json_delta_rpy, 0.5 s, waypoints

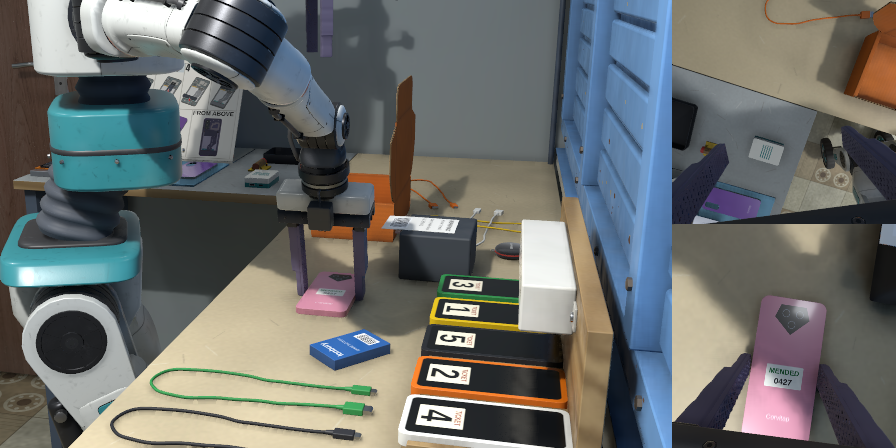R 333 -240 15, 11 22 -97, 90 -44 0, 75. L 466 427 308, 0 0 -100, 0 -100 0, 128. Base. Camera 69 -1336 441, 23 93 -28, 97 -24 0

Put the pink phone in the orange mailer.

{"right": {"position": {"x": 0.5, "y": 1.9, "z": 16.0}, "rotation": {"roll": -0.1, "pitch": -0.1, "yaw": 0.0}, "grip": 0.49}, "left": {"position": {"x": 0.5, "y": 0.4, "z": -0.1}, "rotation": {"roll": 0.0, "pitch": 0.1, "yaw": 0.0}}}
